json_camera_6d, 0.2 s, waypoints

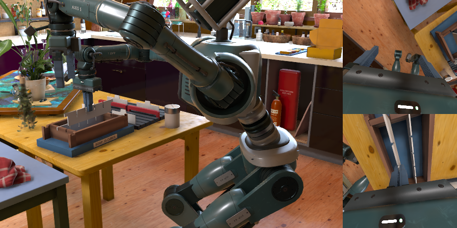R -317 -23 1548, 0 95 30, -82 -17 55, 2. L -293 -99 1124, 0 96 29, 0 -29 96, 110. Base. Camera 564, 0 -96 -29
{"right": {"position": [-0.317, -0.023, 1.548], "rotation": [-0.577, 0.247, -0.779, -0.817, -0.170, 0.551], "gripper": 0.002}, "left": {"position": [-0.293, -0.099, 1.124], "rotation": [-1.000, 0.001, 0.005, 0.005, -0.293, 0.956], "gripper": 0.110}, "base": [0.000, 0.000, 0.000]}

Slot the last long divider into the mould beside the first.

{"right": {"position": [-0.318, -0.016, 1.550], "rotation": [-0.578, 0.246, -0.778, -0.816, -0.172, 0.552], "gripper": 0.000}, "left": {"position": [-0.293, -0.099, 1.124], "rotation": [-1.000, 0.001, 0.005, 0.005, -0.293, 0.956], "gripper": 0.110}, "base": [0.000, 0.000, 0.000]}
